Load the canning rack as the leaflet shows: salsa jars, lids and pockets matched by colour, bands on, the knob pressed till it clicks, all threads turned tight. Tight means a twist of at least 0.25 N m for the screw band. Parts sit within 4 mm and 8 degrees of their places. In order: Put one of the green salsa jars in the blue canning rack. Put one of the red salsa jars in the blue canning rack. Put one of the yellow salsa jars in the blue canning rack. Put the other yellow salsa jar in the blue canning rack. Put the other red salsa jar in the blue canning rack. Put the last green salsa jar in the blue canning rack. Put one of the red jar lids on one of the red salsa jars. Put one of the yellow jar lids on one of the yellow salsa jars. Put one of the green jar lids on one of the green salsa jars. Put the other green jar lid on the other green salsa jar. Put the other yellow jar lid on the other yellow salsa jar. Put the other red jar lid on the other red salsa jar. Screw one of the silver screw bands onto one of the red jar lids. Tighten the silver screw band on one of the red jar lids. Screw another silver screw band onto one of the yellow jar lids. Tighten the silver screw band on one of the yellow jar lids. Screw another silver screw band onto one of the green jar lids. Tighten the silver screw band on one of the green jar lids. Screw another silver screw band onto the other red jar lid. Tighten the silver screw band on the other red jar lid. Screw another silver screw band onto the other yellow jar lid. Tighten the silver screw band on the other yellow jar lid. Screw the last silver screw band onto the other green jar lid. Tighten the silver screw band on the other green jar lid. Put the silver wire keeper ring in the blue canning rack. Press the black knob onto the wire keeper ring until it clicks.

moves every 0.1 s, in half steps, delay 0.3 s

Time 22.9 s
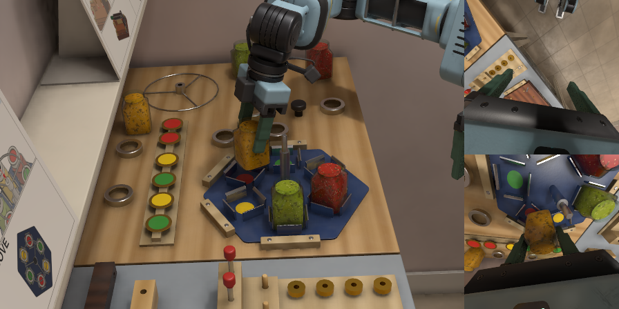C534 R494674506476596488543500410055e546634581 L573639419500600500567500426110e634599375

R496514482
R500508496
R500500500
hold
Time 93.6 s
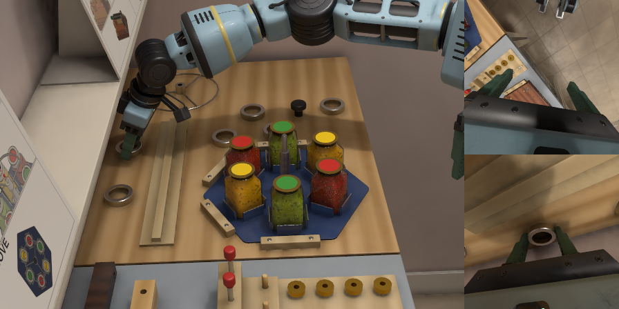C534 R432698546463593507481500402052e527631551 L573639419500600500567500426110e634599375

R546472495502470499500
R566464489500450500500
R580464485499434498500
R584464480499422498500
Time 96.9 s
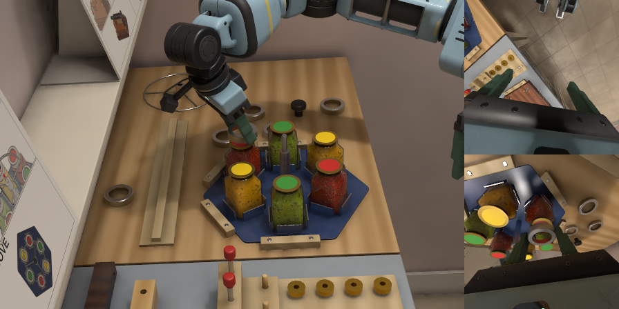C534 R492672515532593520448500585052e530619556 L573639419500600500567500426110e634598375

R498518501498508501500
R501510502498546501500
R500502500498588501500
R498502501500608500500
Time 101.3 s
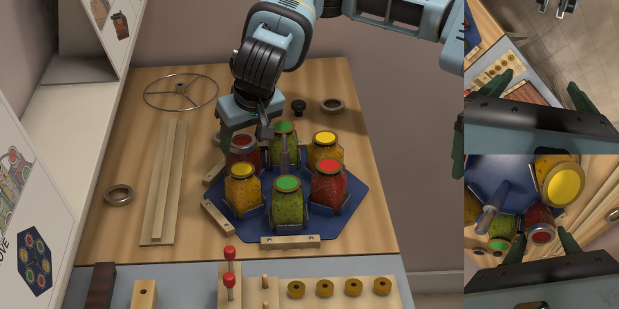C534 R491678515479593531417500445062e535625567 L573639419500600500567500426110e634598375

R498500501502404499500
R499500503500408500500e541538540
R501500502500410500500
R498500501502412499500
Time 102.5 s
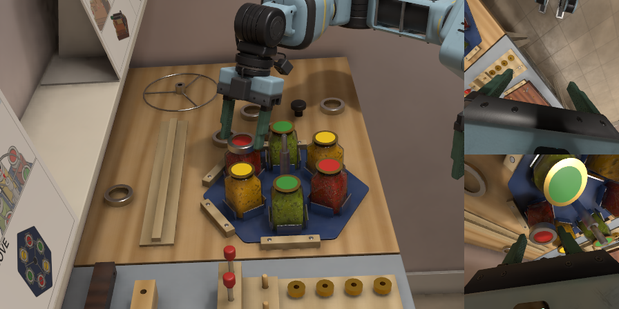C534 R491678515479592468584500446062e554643587 L573639419500600500567500426110e634598375

hold
hold
hold
R498502501500518500500
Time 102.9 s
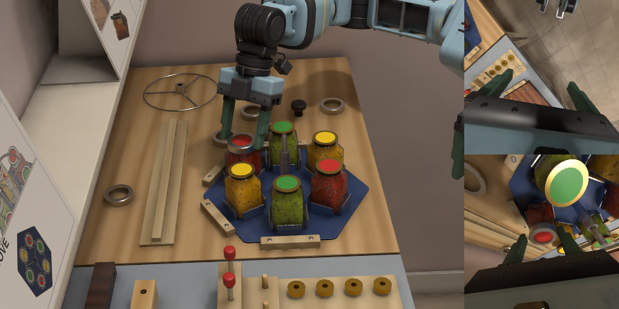C534 R491678515480592468585500447054e554643587 L573639419500600500567500426110e634598375

R498502501500554500490e501494502
R498502501500578500500
R500502500500586500500
R500502500500588500500
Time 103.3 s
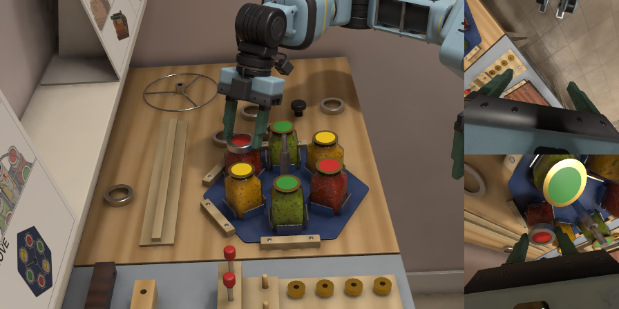C534 R491678515478592469582500442053e554643587 L573639419500600500567500426110e634598375

R497502499497588499500
R497502499497590499500
R499502498498596501500
R499502498498600501500
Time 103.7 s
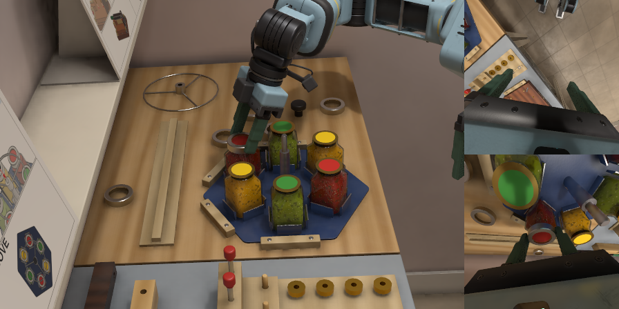C534 R491678515464593489532501405053e551640585 L573639419500600500567500426110e634598375

R499502498498600501500
R499502498497600502500e460470447
R499502498497600502500
R498502497497600502500
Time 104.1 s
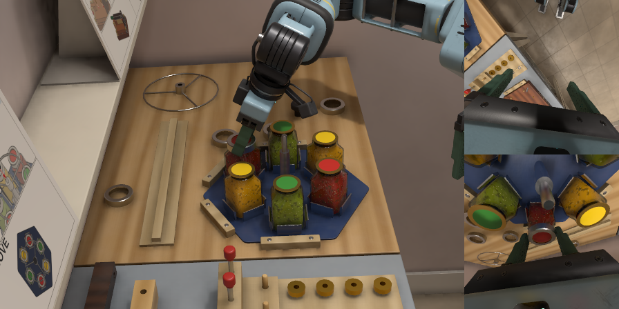C534 R491678515466593516461501408053e541631576 L573639419500600500567500426110e634598375

R498502497498594504500
R498502497498586504500
R496502498498572504500
R497502499498556504500
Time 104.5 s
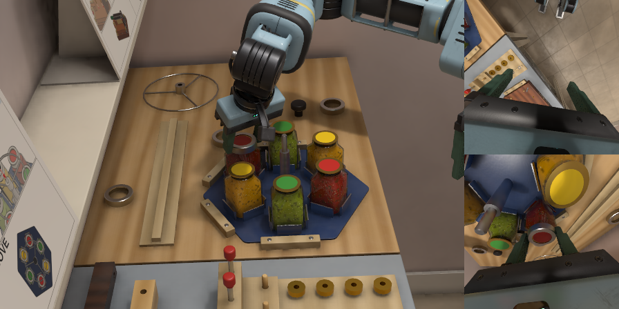C534 R491678515487592536408502461053e533624563 L573639419500600500567500426110e634598375

R497500499498540504500
R498500501
hold
hold
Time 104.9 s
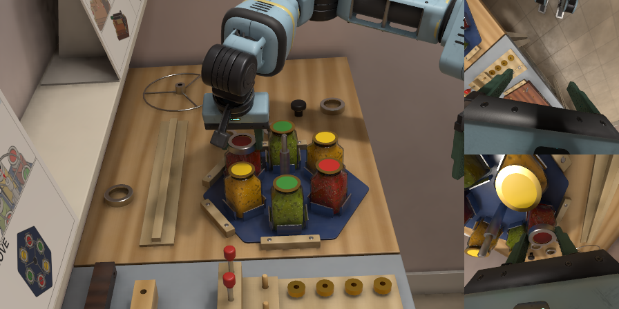C534 R491679515506592538401501513053e530622557 L573639419500600500567500426110e634598375

R500500500501506502510
hold
hold
hold
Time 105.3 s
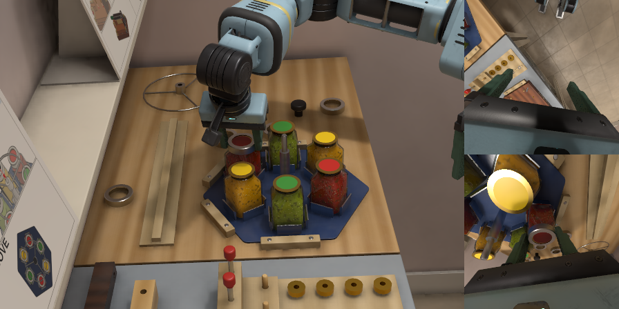C534 R491679515508593537402501520053e530622557 L573639419500600500567500426110e634598375

R500496500e499510503
R500480500e502500503
R500458500500500500505e504484502
R501428497498494501500e506464499
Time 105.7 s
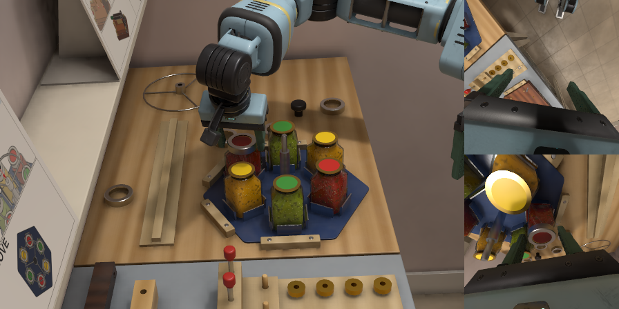C534 R491678515508592537403500522063e530621557 L573639419500600500567500426110e634598375

R502416496500484500500e511448498
R500438493500466500500e511448495
R489472486500446500500e512450493
R462514481502430499500e507466489
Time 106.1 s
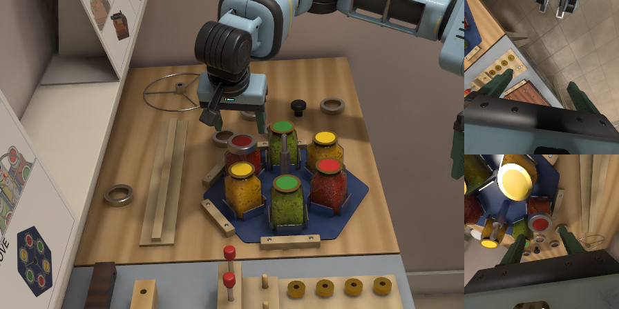C534 R491667514507593537402500519068e531618557 L573639419500600500567500426110e634598375

R435542479500420500500e496492486
R417558481500422500500
R410564481500428500500
R404564482500436500500
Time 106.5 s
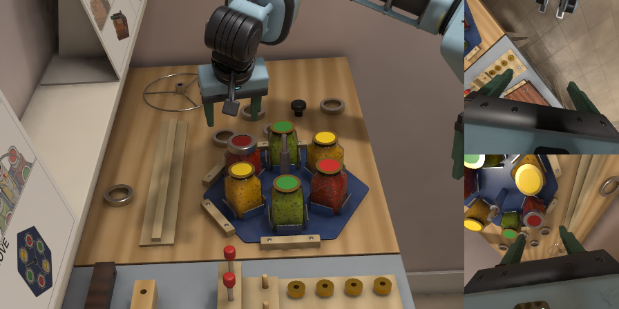C534 R486664511490593536403500475068e533608555 L573639419500600500567500426110e634599375

R402560483498444501500
R401558484498450501500
R402556486498454501500
R404550486499458503500
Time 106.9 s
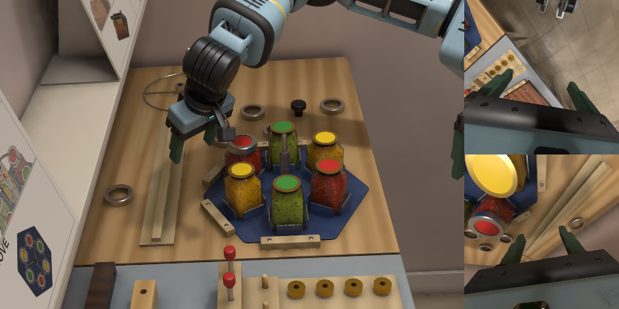C534 R466677507474593527429501430068e530611550 L573639419500600500567500426110e634598375

R413544488499464503500
R436532492498476501500
R462520495500488500500
R483510499
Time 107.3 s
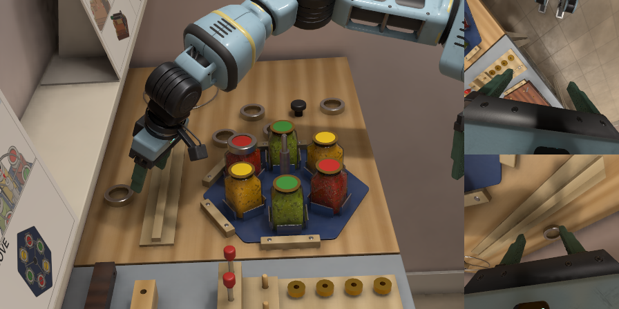C534 R445689505466593517456500410068e525617540 L573639419500600500567500426110e634598375

R496504500498498501500
hold
hold
R490508504
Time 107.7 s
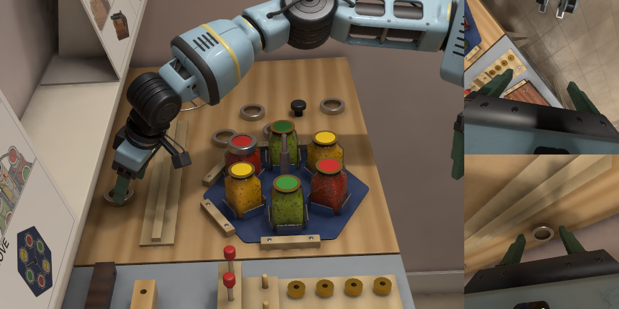C534 R437692504465593514464500407068e522623531 L573639419500600500567500426110e634598375

R481518507
R478526509
R478526509
R483518506
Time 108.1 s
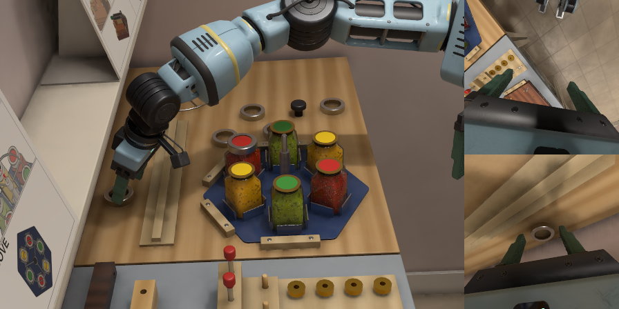C534 R436693505465593513465500406068e522624531 L573639419500600500567500426110e634598375

R490510504500500500476
hold
hold
hold
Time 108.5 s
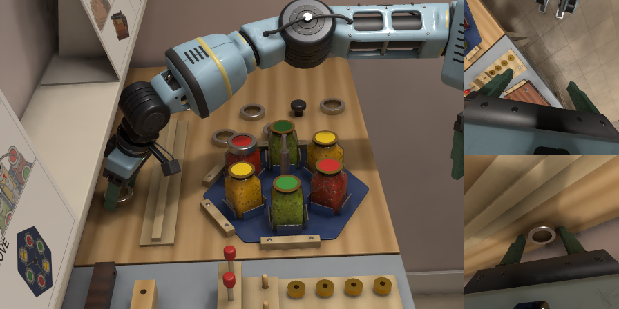C534 R432698507465593513465500406068e521629526 L573639419500600500567500426110e634598375

hold
R500492500
R502482499
R509478499500496500500
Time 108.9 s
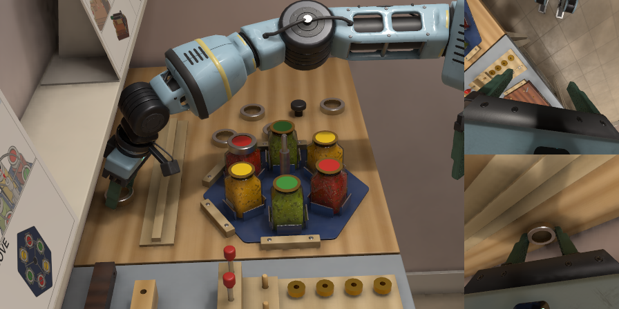C534 R431698507465593513465500406053e521630525 L573639419500600500567500426110e634598375

R521478499500490500500
R538476500500474500500
R553472498502458499500
R562470497502448499500
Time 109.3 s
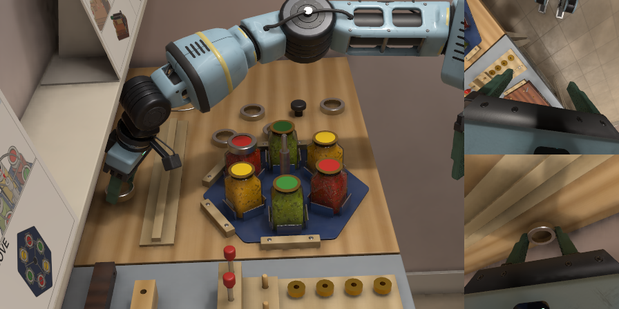C534 R433695507464593512467500406053e521628527 L573639419500600500567500426110e634598375

R571468493500434500500
R577466492499420498500
R576468493501416497500
R570470492501416497500
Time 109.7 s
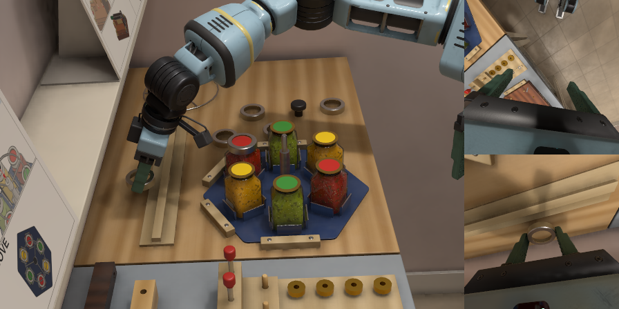C534 R445688506462593500500500400053e526620546 L573639419500600500567500426110e634598375

R565472490502414499500
R560474491502414499500
R556476491501416497500
R551476492499416498500
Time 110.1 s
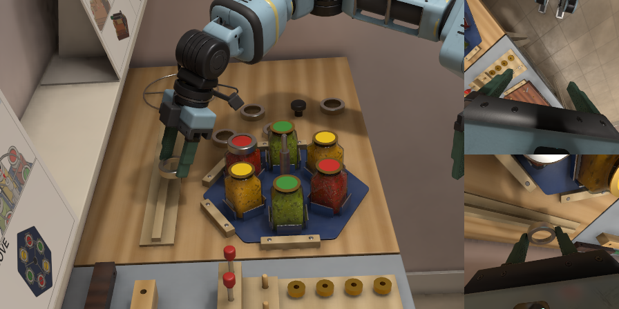C534 R461681503470593477560500420053e534623565 L573639419500600500567500426110e634598375

R549478491500416500500
R546478490500416500500e492500491
R540478489502416499500
R539482490502416499500
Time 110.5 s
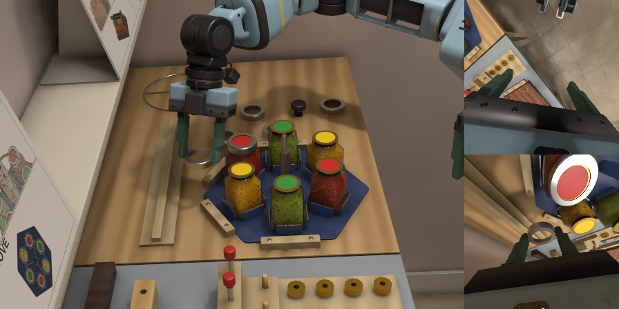C534 R474676501490593464596500473053e537625571 L573639419500600500567500426110e634598375

R536482489500416500500
R533484489500416500500
R529484489500416500500
R525486491500416500500
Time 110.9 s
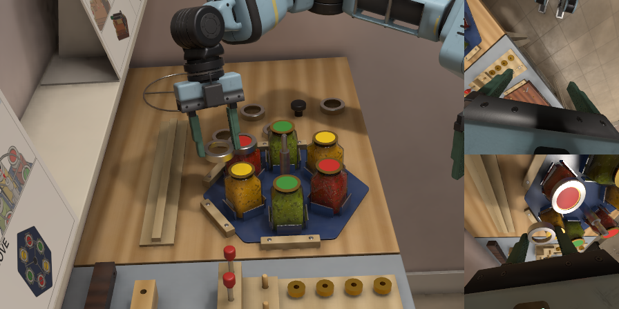C534 R483671499514593465593500536053e535623567 L573639419500600500567500426110e634598375

R522488491500414500500
R520488490500414500500
R515492490500416500500
R513496490501416502500
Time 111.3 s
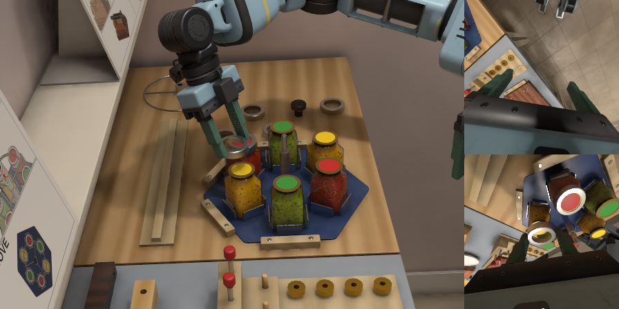C534 R489668497532593480552500585053e531618558 L573639419500600500567500426110e634598375

R508500490501416502500
R504504491500418500500e490500461
R499516491500426500500
R496526493500438500500
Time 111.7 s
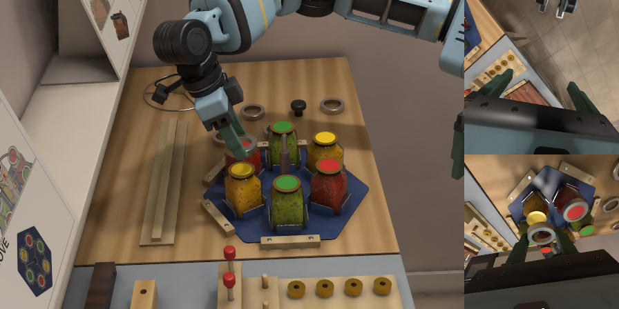C534 R492666495537593504490500599053e527615547 L573639419500600500567500426110e634598375

R495526496500462500500
R497522499500484500500
hold
hold
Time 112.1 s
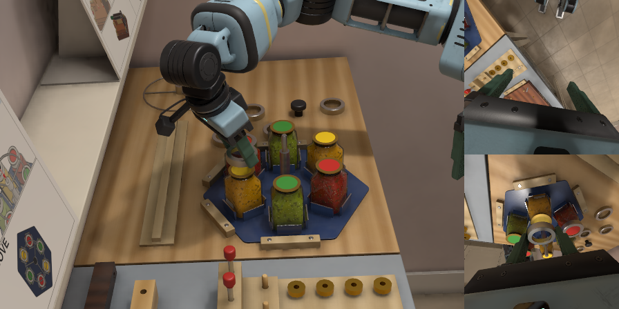C534 R491670493530593522442500581053e525615539 L573639419500600500567500426110e634598375

R500500500
hold
R500504500
R498516501
R498526501
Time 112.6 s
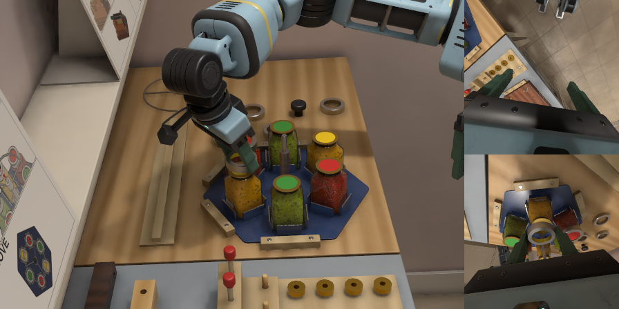C534 R491672493530593523439500579053e525615538 L573639419500600500567500426110e634598375

R498522501
R500514500500514500500
R500516500498556501500
R501516502497594499500
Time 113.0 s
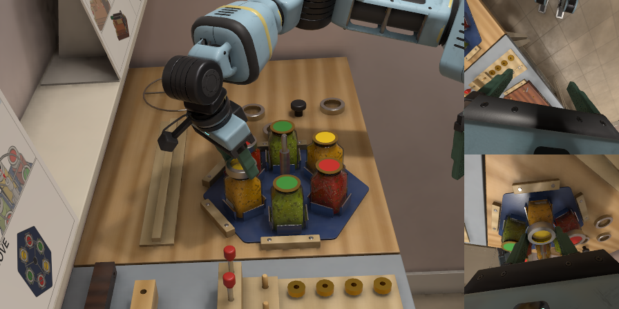C534 R491675493530593523439500579053e525617538 L573639419500600500567500426110e634598375

R498514501497610499500
R498514501497614499500
R500514500497614499500
R498514501498612501500
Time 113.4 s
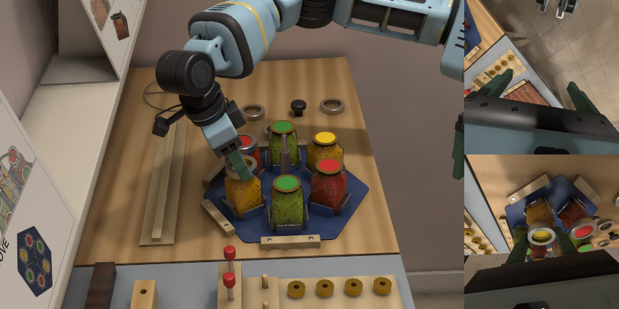C534 R491676493537593507483499599053e525617541 L573639419500600500567500426110e634598375

R498514501498608501500
R498514501498604501500
R498514501498600501500
R498514501498598501500
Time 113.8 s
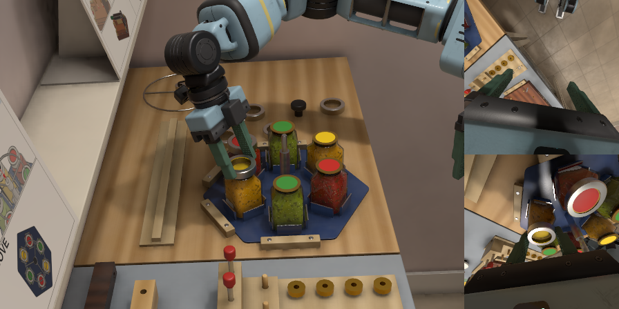C534 R491676493529593477563500578053e530620555 L573639419500600500567500426110e634598375

R498514501500594500500
R498514501500590500500
R497514499500588500500
R497514499501588502500
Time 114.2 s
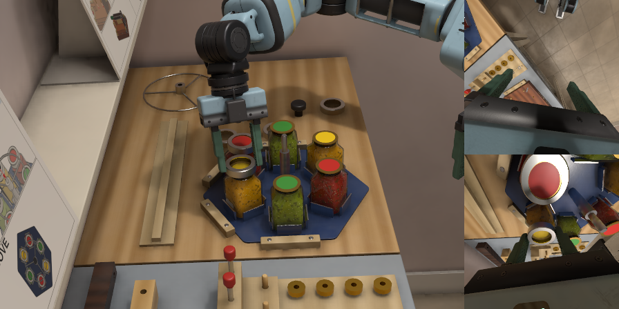C534 R491676493505593462599500514053e537625570 L573639419500600500567500426110e634598375

R497514502503586501500
R497516502502586499500
R498516501502588499500e488492484 Le498500501
R498514501503588501500
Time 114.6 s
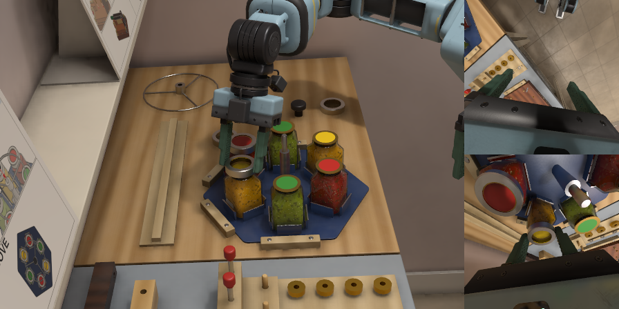C534 R491676492481592467587500450053e541630575 L573639419500600500567500426110e634598375

R497516502503590501500
R497516502502592499500
R498512501502596499500
R499502503502602499500e468462433
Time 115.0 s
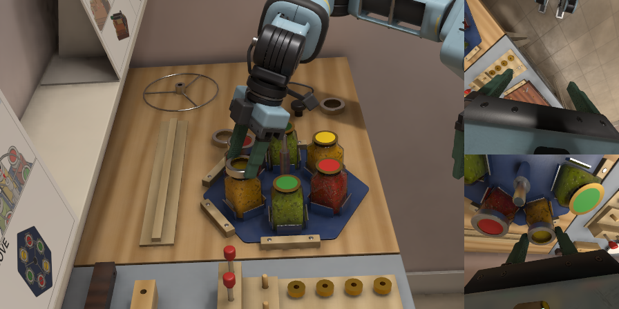C534 R491676493465592484538499408053e539628573 L573639419500600500567500426110e634599375

R501502502500606500500
R501502502498608501500
R501502502498612501500
R500502500497612499500e481488436
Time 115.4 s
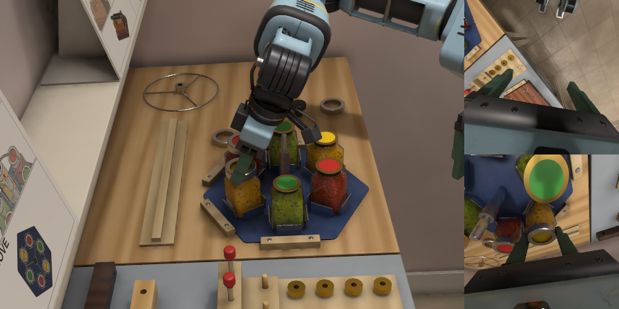C534 R490678493465593514464500407053e532619561 L573639419500600500567500426110e634598375

R502502499498604501500
R502502499498590501500
R502502499498572501500
R499502498498552501500
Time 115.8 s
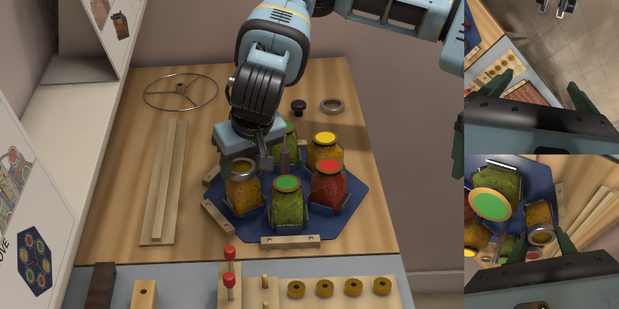C534 R491678494487593535406501465053e527614545 L573639419500600500567500426110e634598375

R499502498498534501510
R499502498498516501509
hold
R500500500
